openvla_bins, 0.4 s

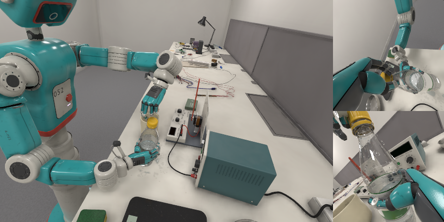R -60 110 570, 20 -48 85, 98 15 -15, 51, tips 18 1 82, 12 63 82, 3 61 83, -8 61 80, -19 69 67. L -53 13 508, -9 85 52, 52 -40 75, 15, tips 10 -18 82, 15 -43 82, 4 -44 83, -7 -27 43, -14 -25 40. Camera 493, 8 -85 -52

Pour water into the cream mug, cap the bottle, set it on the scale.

128 128 128 128 128 128 144 128 128 128 128 128 128 128 128 128 128 128 128 128 128 128 127 124 127 129 120 122 101 128 133 128 128 123 128 128 123 127 128 128 128 128 128 128
